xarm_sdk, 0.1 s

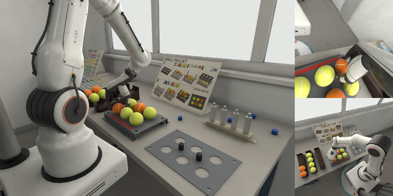R 416 223 63, 0 0 -100, -49 87 0, 44, tips 22 21 177, 21 111 178, 9 62 105, -14 58 90, -30 56 81. Base. Camera -85 -450 436, 69 63 -37, 66 -75 -4
arm.set_servo_cartesian([416.1, 223.3, 63.2, -179.7, 0.1, -150.4])
arm.set_gripper_position(274)
arm.move_thumb(21.5, 21.1, 176.9)
arm.move_index(20.8, 110.9, 177.8)
arm.move_middle(9.2, 61.9, 104.6)
arm.move_ring(-14.1, 58.1, 89.6)
arm.move_little(-30.4, 56.1, 81.3)
base.move(0.0, 0.0, 0.0)

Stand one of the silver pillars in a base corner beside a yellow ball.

arm.set_servo_cartesian([416.2, 223.3, 63.2, -179.7, 0.1, -150.4])
arm.set_gripper_position(269)
arm.move_thumb(21.5, 21.6, 176.9)
arm.move_index(20.9, 111.8, 177.8)
arm.move_ring(-14.1, 58.1, 92.5)
arm.move_little(-30.5, 56.2, 83.2)
